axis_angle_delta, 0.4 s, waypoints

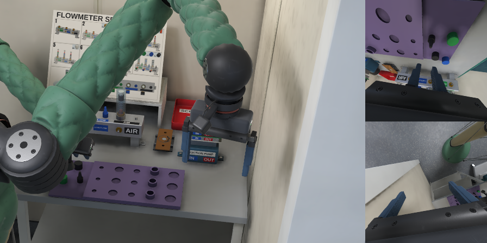R 79 -649 564, 0 0 -100, 0 100 0, 110. L 577 -130 104, 58 3 -81, -5 100 0, 26. Base. Camera -871 -811 1272, 82 20 -54, 28 -96 7

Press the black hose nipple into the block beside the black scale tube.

right position: 0.1 0.0 0.0; rotation: -0.02 1.00 0.00 0.1
left position: -2.1 -0.1 -1.9; rotation: 0.08 0.01 -1.00 0.6
base: 0.0 0.0 0.0
